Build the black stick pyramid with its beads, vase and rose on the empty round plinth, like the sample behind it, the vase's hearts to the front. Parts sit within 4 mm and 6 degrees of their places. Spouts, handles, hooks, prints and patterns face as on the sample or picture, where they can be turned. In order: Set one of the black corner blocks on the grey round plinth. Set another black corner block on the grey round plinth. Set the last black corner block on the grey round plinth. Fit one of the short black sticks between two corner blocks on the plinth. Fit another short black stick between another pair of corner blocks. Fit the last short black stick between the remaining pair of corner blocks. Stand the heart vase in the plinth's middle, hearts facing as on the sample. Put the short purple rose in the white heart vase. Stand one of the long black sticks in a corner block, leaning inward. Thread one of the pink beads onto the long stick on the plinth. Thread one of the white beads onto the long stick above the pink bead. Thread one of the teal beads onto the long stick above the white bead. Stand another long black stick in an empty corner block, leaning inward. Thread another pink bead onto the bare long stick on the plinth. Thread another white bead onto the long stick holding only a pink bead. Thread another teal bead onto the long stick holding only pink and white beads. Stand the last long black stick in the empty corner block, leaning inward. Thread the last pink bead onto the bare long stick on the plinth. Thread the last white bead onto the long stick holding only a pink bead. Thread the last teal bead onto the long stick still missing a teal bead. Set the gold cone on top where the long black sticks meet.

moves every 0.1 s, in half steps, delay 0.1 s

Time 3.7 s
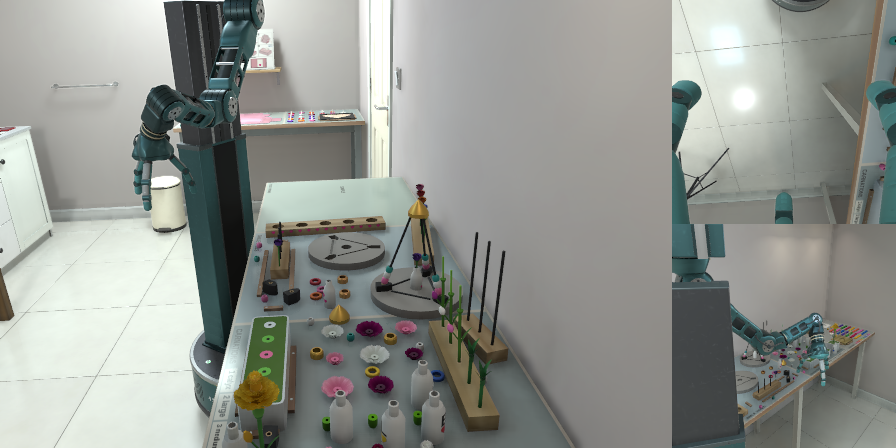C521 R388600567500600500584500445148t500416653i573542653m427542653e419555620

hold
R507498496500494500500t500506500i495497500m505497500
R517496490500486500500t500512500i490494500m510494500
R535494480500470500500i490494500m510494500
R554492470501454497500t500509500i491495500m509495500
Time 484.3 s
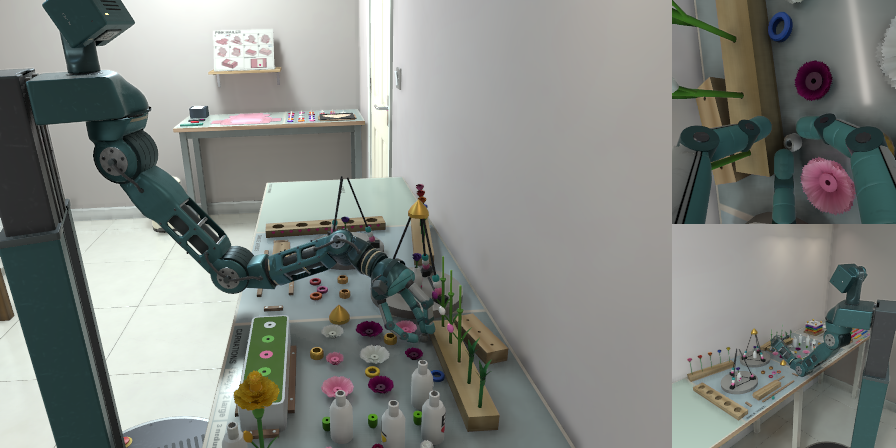C521 R540650478549576456447565554026t500478653i519511652m481511652e439633522

R501498497497500504500
R500498496497500502500
R500498496497500502500
R500500496497502504500
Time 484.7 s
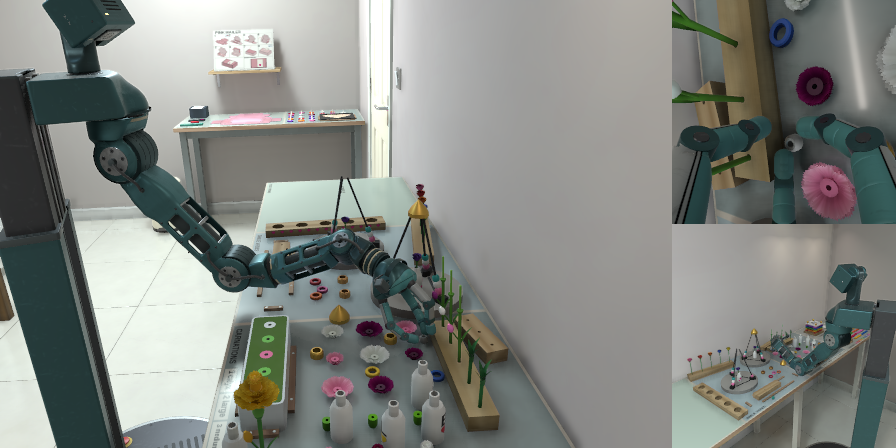C521 R540650477547576454445565553026t500478653i519511652m481511652e440633522

R501498497497502504500
R501500497497500504500
R501500497497500504500
R500498496
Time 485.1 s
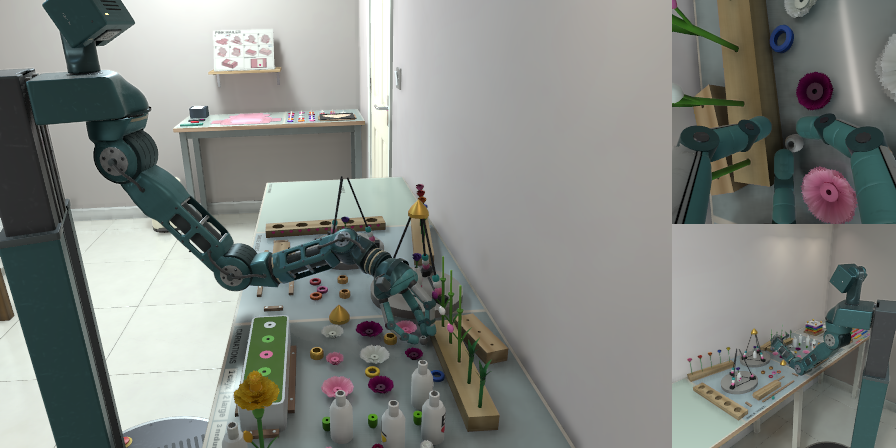C521 R540650476544576453444565552026t500478653i519511652m481511652e441632522

R501498497497500502500
R500500496497502504500
R501500497497502504500
R500498496497500504500
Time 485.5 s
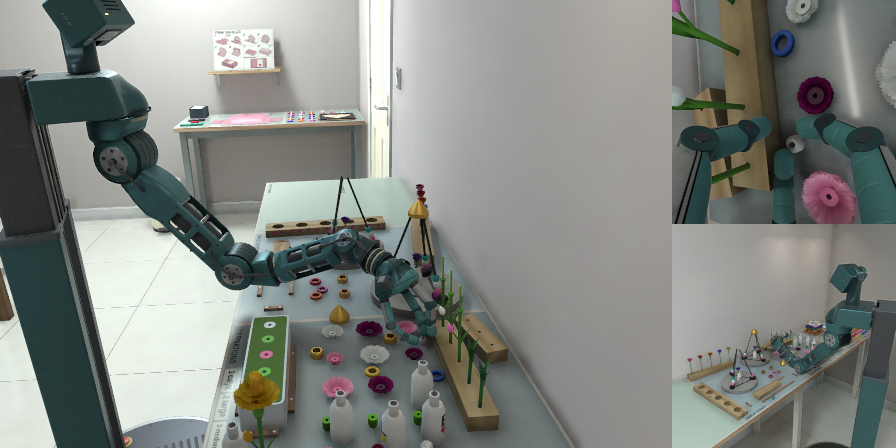C521 R540650475542576451443564551026t500478653i519511652m481511652e442631522

R498498497497500504500
R498498497497502502500
R499500498497502502500
R499500498497500504500
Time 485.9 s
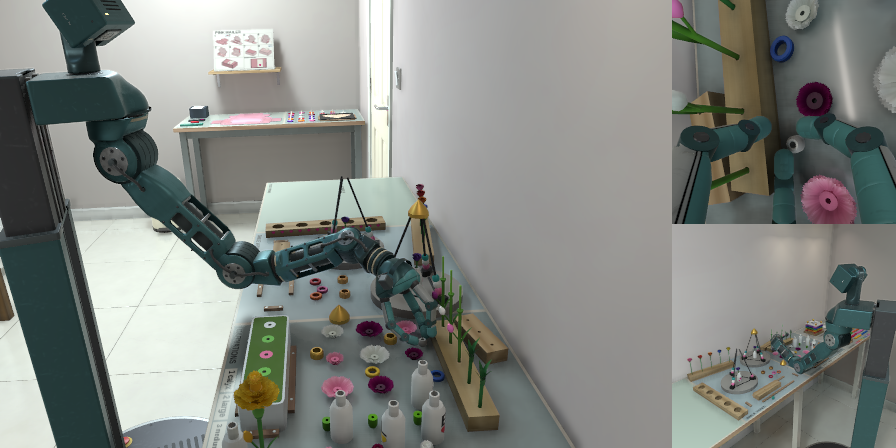C521 R540649474540576449442564550026t500478653i519511652m481511652e442630522

R500500496497500504500
R500500496497500504500
R498500497497500504500
hold
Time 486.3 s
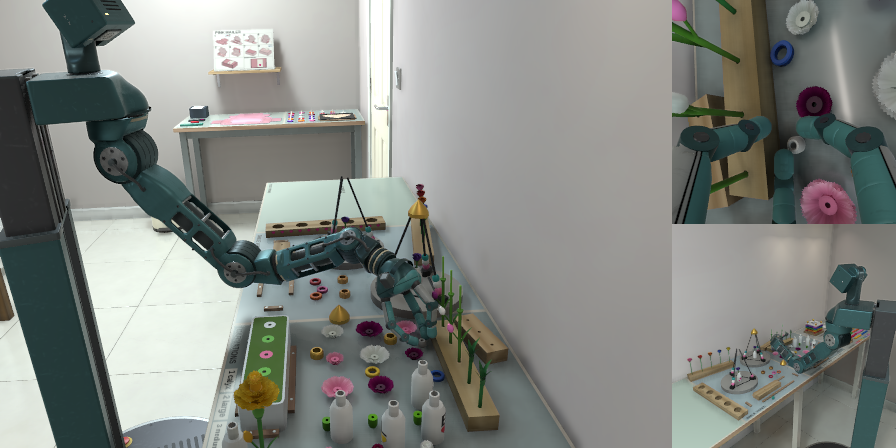C521 R540649473538576447440564549026t500478653i519511652m481511652e443630522

hold
R500498500500502500500
hold
hold
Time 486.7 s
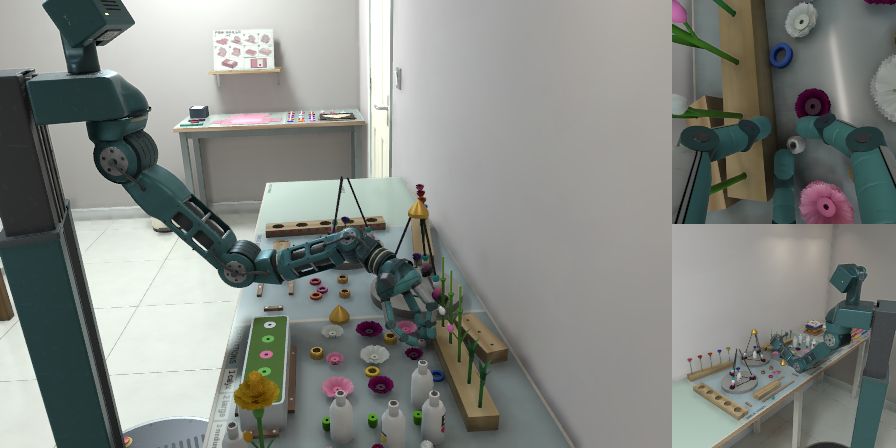C521 R539649473537576447440563549026t500478653i519511652m481511652e443630522

R502500499498498501500
hold
R502500499498496501500
R503498498497496502500
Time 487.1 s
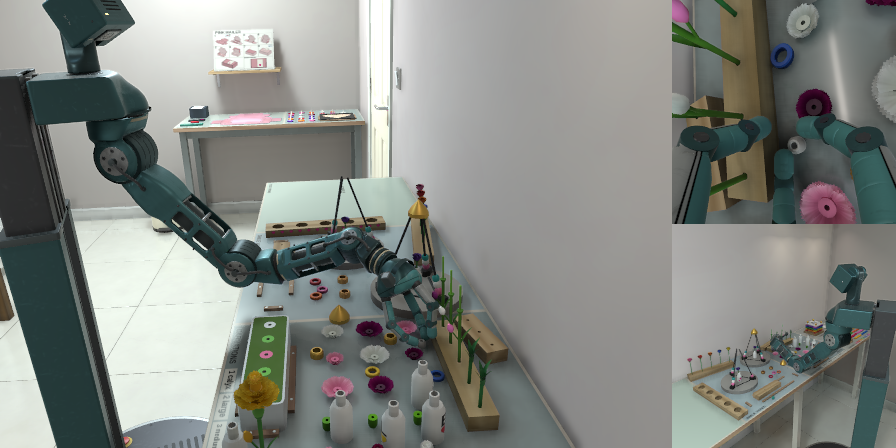C521 R539649473537576446439563548026t500478653i519511652m481511652e443629522

R503500498497496502500
R503500498497496504500
R502500499497496504500
R503498498
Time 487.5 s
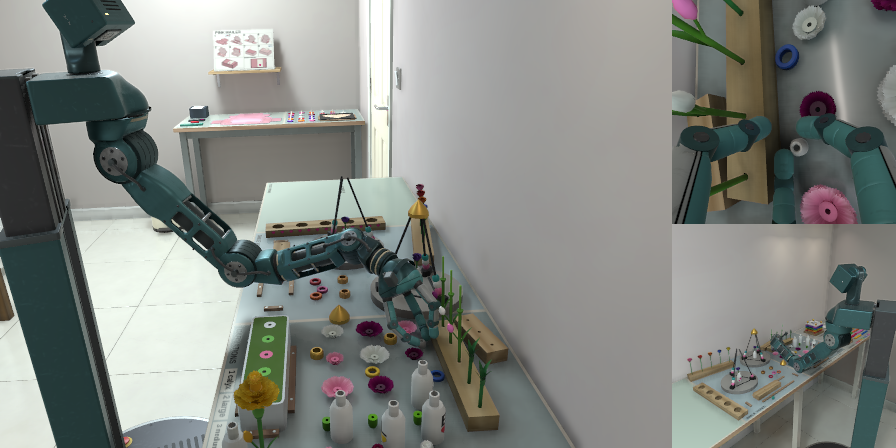C521 R540649473537575446437563545026t500478653i519511652m481511652e443629521

R503500496497498502500
R503498496497496502500
R501498497497496504500
R501500497497498504500
